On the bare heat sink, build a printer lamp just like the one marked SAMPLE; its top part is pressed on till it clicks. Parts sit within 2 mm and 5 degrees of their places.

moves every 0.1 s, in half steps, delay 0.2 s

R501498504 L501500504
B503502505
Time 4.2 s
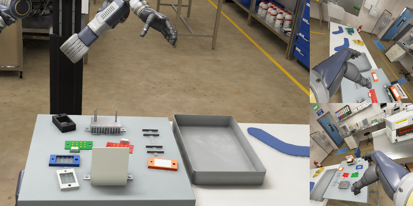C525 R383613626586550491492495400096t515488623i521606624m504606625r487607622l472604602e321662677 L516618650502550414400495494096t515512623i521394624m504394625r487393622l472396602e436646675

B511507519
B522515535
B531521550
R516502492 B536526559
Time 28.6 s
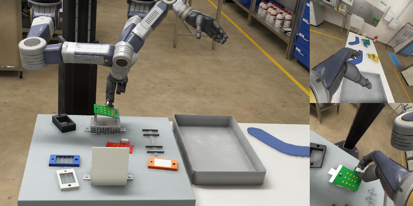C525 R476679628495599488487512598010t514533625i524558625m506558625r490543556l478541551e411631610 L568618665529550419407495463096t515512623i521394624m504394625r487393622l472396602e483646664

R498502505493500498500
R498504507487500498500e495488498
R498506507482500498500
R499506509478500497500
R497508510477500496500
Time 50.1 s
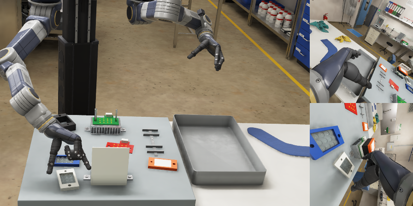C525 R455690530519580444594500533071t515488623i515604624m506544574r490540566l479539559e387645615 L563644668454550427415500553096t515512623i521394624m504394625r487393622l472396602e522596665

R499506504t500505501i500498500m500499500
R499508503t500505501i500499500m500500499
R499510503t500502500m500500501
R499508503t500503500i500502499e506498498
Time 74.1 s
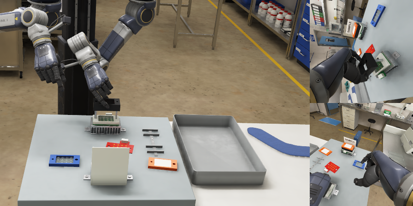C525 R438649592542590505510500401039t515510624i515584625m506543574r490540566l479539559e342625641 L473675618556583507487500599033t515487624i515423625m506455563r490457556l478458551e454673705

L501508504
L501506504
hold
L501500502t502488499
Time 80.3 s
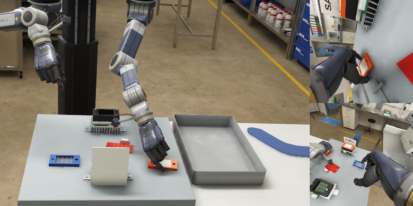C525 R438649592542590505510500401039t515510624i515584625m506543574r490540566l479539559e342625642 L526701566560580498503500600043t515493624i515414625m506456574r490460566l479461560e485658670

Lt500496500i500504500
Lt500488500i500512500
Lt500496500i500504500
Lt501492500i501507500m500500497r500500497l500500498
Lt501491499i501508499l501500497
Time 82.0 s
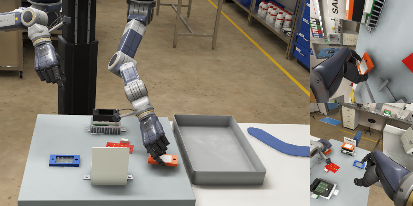C525 R438649592542590505510500401039t515510624i515584625m506543574r490540566l479539559e342625642 L526695566560580496508500600032t515485624i515421626m506456564r490460558l479460552e483657670

L484478525500538500500r499499499l500499499
L481484530500538500500
L479484531500538500500
L477486532500538500500r500498499
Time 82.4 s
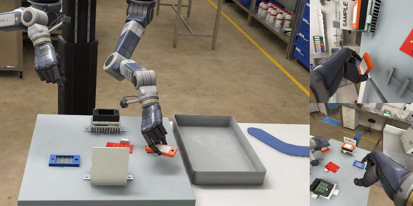C525 R438649592542590505510500401039t515510624i515584625m506543574r490540566l479539559e342625642 L523688569556580480534500594032t515485624i515421626m506455563r490459557l478459551e479661674

L476488532502538499500
L476490532502538499500
L476490534500538500500
L476490534500538500500
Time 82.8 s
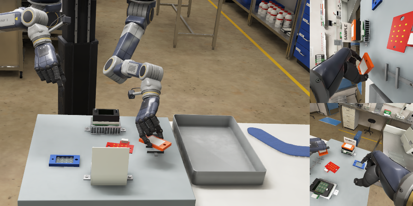C525 R438649592542590505510500401039t515510624i515584625m506543574r490540566l479539559e342625642 L518685575549580464559500580032t515485624i515421626m506455563r490457556l478458551e479666678

L477488532500538500500e506502500
L478490533502538499500
L477490532502538499500
L479490531503538501500
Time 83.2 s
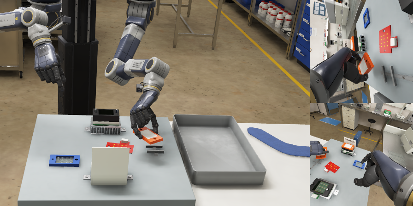C525 R438649592542590505510500401039t515510624i515584625m506543574r490540566l479539559e342625642 L512682581537579451580500560032t515485624i515421626m506455563r490457556l478458551e480669680

L477488532503538501500
L478488533500538500500
L478490533500538500500
L477490532503536501500
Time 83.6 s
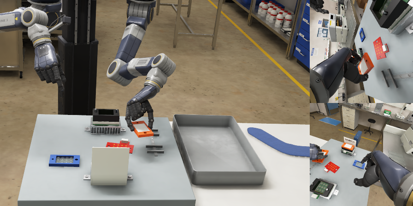C525 R438649592542590505510500401039t515510624i515584625m506543574r490540566l479539559e342625642 L505679588519579442595499530032t515485624i515421626m506455563r490457556l478458551e483669679

L479490529503536501500e510486486
L479490529500538500500e508486487
L477488530500538500500
L477488532500538500500
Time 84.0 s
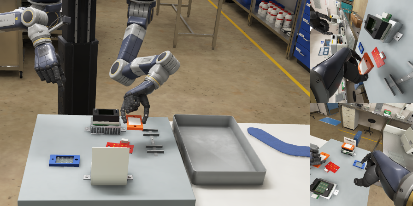C525 R438649592542590505510500401039t515510624i515584625m506543574r490540566l479539559e342625642 L499677594502579439600500502032t515485624i515421626m506455563r490457556l478458551e485667677

L479490529500538500500
L480490526500534500500
L481488524500532500500e533500497
L481488524500532500500e571516508
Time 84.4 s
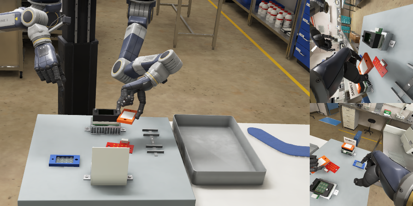C525 R438649592542590505510500401039t515510624i515584625m506543574r490540566l479539559e342625642 L494675600486579440597499477032t515485624i515421626m506455563r490457556l478458551e487666676

L480490526503534501500e592516513
L477490530501536502500e589504510
L477490530501538502500e579492506
L477490530501538502500e570482498
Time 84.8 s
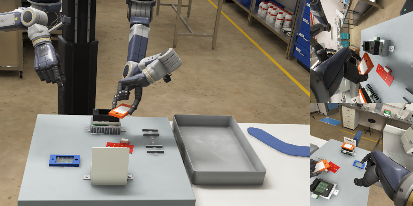C525 R438649592542590505510500401039t515510624i515584625m506543574r490540566l479539559e342625642 L488673606470579447587499450032t515485624i515421626m506455563r490457556l478458551e505668677

L476490528501538502500e562476495
L475490526499538503500e554468491
L479492525499538503500e547464489
L481496524500538500500e539458486
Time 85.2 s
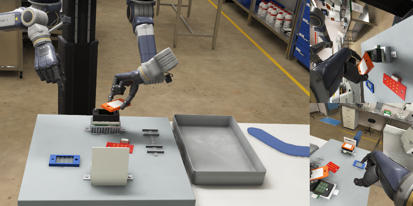C525 R438649592542590505510500401039t515510624i515584625m506543574r490540566l479539559e342625642 L482671611458579456571499429032t515485624i515421626m506455563r490457556l478458551e516665677

L482502521500538500500e534454481
L485506516501538502500e525450480
L488512513501538502500e520444478
L493516509500534500500e513444478
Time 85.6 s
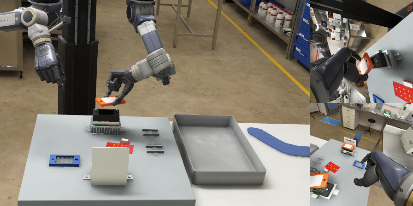C525 R438649592542590505510500401039t515510624i515584625m506543574r490540566l479539559e342625642 L477671617447579470547499412032t515485624i515421626m506455563r490457556l478458551e525656675

L498520505498530501500e504450477
L499520504498524501500e500458481
L499514503500516500500e493470486
L501508502500508500500e494480489
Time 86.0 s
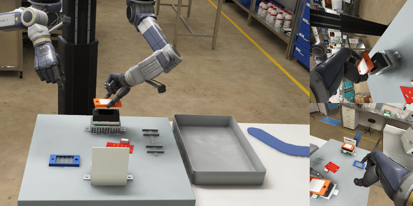C525 R438649592542590505510500401039t515510624i515584625m506543574r490540566l479539559e342625642 L475674619440579486522499403032t515485624i515421626m506455563r490457556l478458551e528645670

L501502504500504500500e498486494
Le501490497
hold
hold
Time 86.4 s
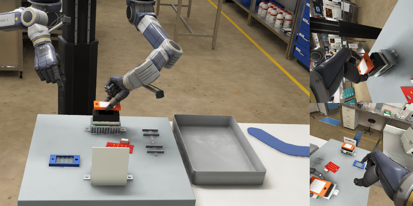C525 R438649592542590505510500401039t515510624i515584625m506543574r490540566l479539559e342625642 L475677619439579491514499401032t515485624i515421626m506455563r490457556l478458551e528640668

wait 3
L499502503
L496506501501502497500
L497506503
L499506503
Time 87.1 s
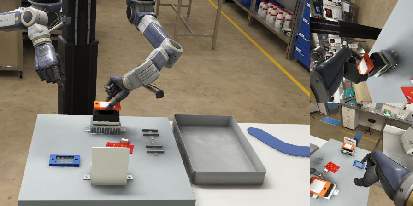C525 R438649592542590505510500401039t515510624i515584625m506543574r490540566l479539559e342625642 L475677619439579491514499401032t515485624i515421626m506455563r490457556l478458551e528640668

L501508502
L501508504
L501506504
L501506504
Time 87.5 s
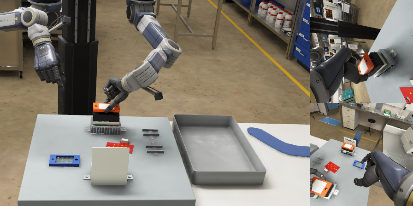C525 R438649592542590505510500401039t515510624i515584625m506543574r490540566l479539559e342625642 L474679618440580492513500401032t515485624i515421626m506455563r490457556l478458551e526640667

hold
hold
L501500502
hold
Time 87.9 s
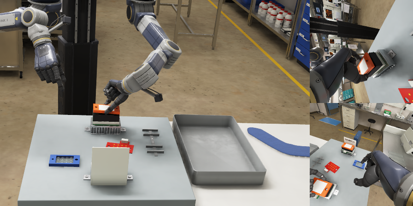C525 R438649592542590505510500401039t515510624i515584625m506543574r490540566l479539559e342625642 L474680619440580492513500401032t515485624i515421626m506455563r490457556l478458551e526640667

hold
L501500504t501486498i502515498m500500501r500501501l500500501
L501502504t502474495i503527494m500500502
Lt503461488i505539487m500500501
L501502502t504461488i505539487
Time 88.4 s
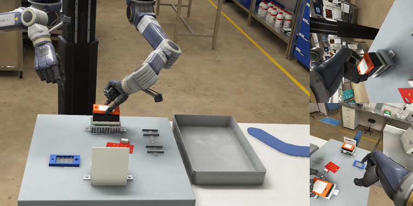C525 R438649592542590505510500401039t515510624i515584625m506543574r490540566l479539559e342625642 L475681619440580492513500401032t515485624i515421626m506455563r490457556l478458551e526640667

L501504504t504460487i504540486m500500499
L503506503i499541485r500499499
L505508502i497541485l501500499
L503510503
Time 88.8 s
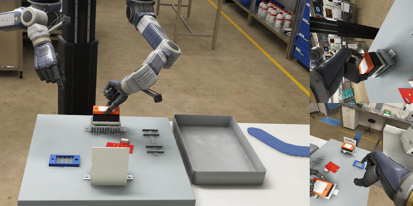C525 R438649592542590505510500401039t515510624i515584625m506543574r490540566l479539559e342625642 L474681619440579491514500401030t515483624i522421626m506455564r490457557l478458552e526641668

L501514504
L499514503t507461487i505540486
L497518503
L497522503
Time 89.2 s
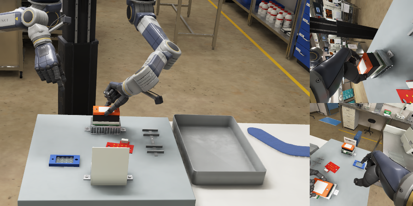C525 R438649592542591505510500401039t515510624i515584625m506543574r490540566l479539559e342625642 L475683619440579492514500401030t512483624i513421625m506455563r490457556l478458551e526641668

L498524501t507459487i507539487
L498526501
hold
hold
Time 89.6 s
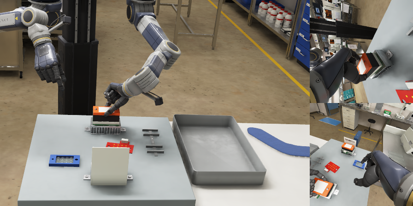C525 R438649593542590504510500401039t515510624i515584625m506543574r490540566l479539559e342625642 L475683619439579491513499401031t511484624i513422625m506455563r490457556l478458551e526642668

hold
L496516501
L496510501
L496504501
L496498501
L498494501
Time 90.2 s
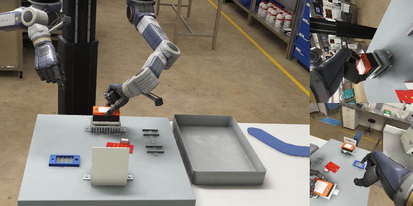C525 R438649592542590505510500401039t515510624i515584625m506543574r490540566l479539559e342625642 L475684619439579492514500401031t511484624i514422625m506455563r490457556l478458551e526642668

L499494503
L499494503
Lt504459487
hold
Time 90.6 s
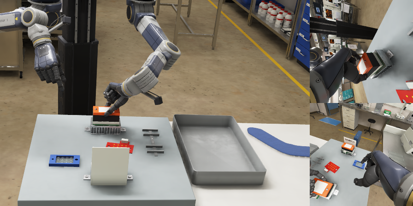C525 R438649592542590505510500401039t515510624i515584625m506543574r490540566l479539559e342625642 L475683619440580492513500401031t513484624i516422625m506455563r490457556l478458551e526642668

hold
L499498503t502479496i502521496
L501500502t500501500i500501500
L501502502t500501500i500499500
Lt500503500i500498500
Lt500503500i500497500
Lt501509499i500493500m500501503r500501502l500501501
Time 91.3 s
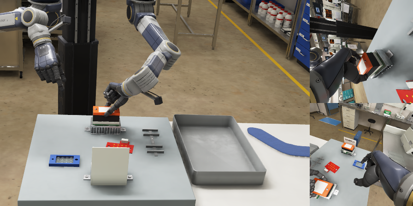C525 R438649592542590505510500401039t515510624i515584625m506543574r490540566l479539559e342625642 L475683619440580492513500401034t513486624i516419625m506455563r490457556l478458551e526642668

Lt501508500i499492500m500501506r500500504l500502505
Lt501504500i499496500m500501507r500501504l500501504
Li500501500m500500506r500503504l501502504
Lt501499500m500500505r500503504l501501504
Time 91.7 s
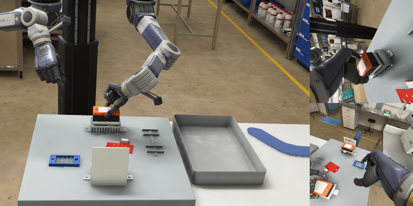C525 R438649592542590505510500401039t515510624i515584625m506543574r490540566l479539559e342625642 L474683618440580492513500401045t514494624i515411625m506456568r490457559l478460554e526642668

L501494504i500502500r500501505l500501504
L501488504
L501476504t500499500r500500502
L502462506e507480495
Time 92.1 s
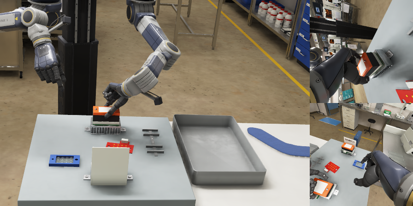C525 R438649592542590505510500401039t515510624i515584625m506543574r490540566l479539559e342625642 L475683619440580492513500401044t515494624i515413625m506457573r490460564l479461558e526642668

L509448518e525478504
L522442537e549478516
L534442554e565482532
L543446567e573480542
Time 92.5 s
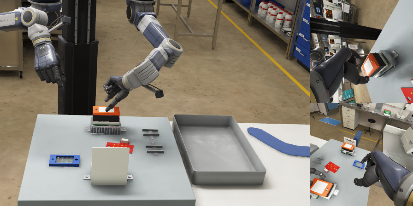C525 R438649592542590505510500401039t515510624i515584625m506543574r490540566l479539559e342625642 L475675620440580492513500401043t515493624i515414625m506457574r490460566l478461559e529639668

L544452569e567482544
L540458562e554488542
L530466549e539486533
L518478532e525488521
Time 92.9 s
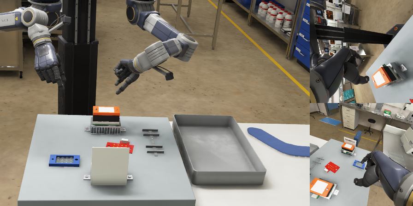C525 R438649592542590505510500401039t515510624i515584625m506543574r490540566l479539559e342625642 L484663633440580491514499401043t515493624i515414625m506457574r490460566l478461559e545635677

L509490518e512492510
L505496509e503498503
hold
hold
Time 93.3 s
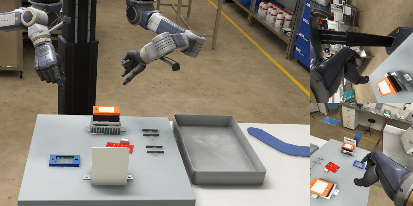C525 R438649592542590505510500401039t515510624i515584625m506543574r490540566l479539559e342625642 L488658640440580491514499401043t515493624i515414625m506457574r490460566l478461559e551632683

hold
hold
hold
hold
